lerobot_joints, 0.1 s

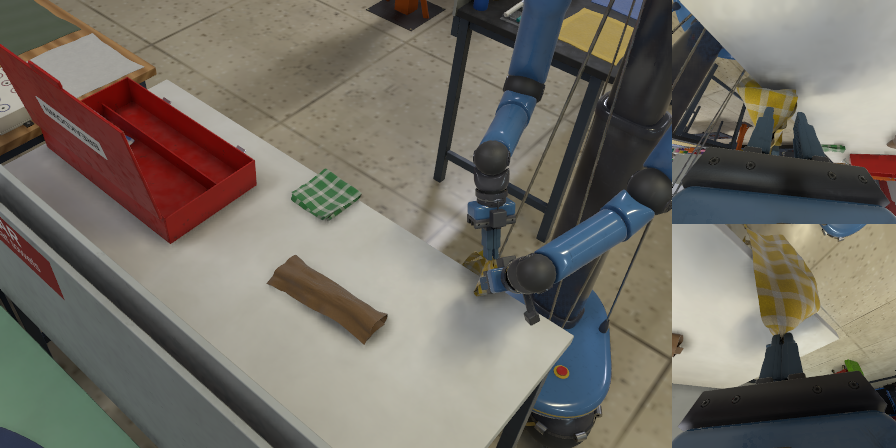R joints -19 -9 110 15 -80 -37, 417 -40 111, 25 36 -90, -83 56 -1, 4. L joints -14 18 68 33 -98 -110, 458 0 78, -32 -48 -82, 82 -57 1, 30. Torso joints 827. Base. Camera 1457 400 1305, -52 -46 -72, -68 74 3
{"right_j1.pos": -18.9, "right_j2.pos": -9.4, "right_j3.pos": 110.4, "right_j4.pos": 15.1, "right_j5.pos": -79.7, "right_j6.pos": -36.8, "right_grip.pos": 4, "left_j1.pos": -13.5, "left_j2.pos": 18.1, "left_j3.pos": 68.1, "left_j4.pos": 33.3, "left_j5.pos": -98.5, "left_j6.pos": -109.6, "left_grip.pos": 32, "t1.pos": 827.5, "forward.pos": 0.0, "left.pos": 0.0, "turn_left.pos": 0.0}

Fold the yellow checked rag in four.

{"right_j1.pos": -18.9, "right_j2.pos": -9.5, "right_j3.pos": 110.4, "right_j4.pos": 15.1, "right_j5.pos": -79.7, "right_j6.pos": -36.8, "right_grip.pos": 6, "left_j1.pos": -13.5, "left_j2.pos": 18.1, "left_j3.pos": 68.1, "left_j4.pos": 33.3, "left_j5.pos": -98.5, "left_j6.pos": -109.6, "left_grip.pos": 21, "t1.pos": 827.5, "forward.pos": 0.0, "left.pos": 0.0, "turn_left.pos": 0.0}
